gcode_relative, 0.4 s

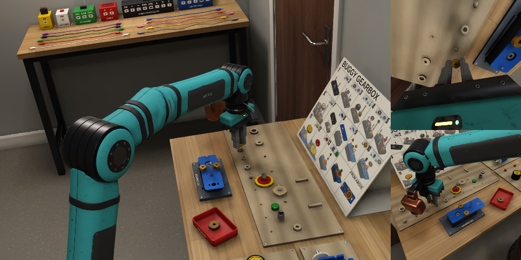R 795 -170 64, 1 0 -100, -91 41 -1, 20. Camera -428 -597 928, 77 36 -53, 37 -93 -10

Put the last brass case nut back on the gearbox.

G91 G1 X-41.8 Y41.6 Z14.9 A0.0 B0.2 C47.0 S0.0
